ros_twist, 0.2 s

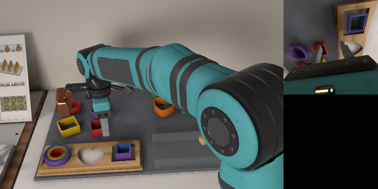R 651 255 70, -1 -1 -100, -100 1 1, 59. Camera -168 233 734, 82 -10 -57, -16 -99 -6

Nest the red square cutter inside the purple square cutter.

twist: {linear: {x: 0.127, y: 0.060, z: -0.045}, angular: {x: 0.04, y: 0.00, z: 0.16}}
gripper: {position: 0.059}
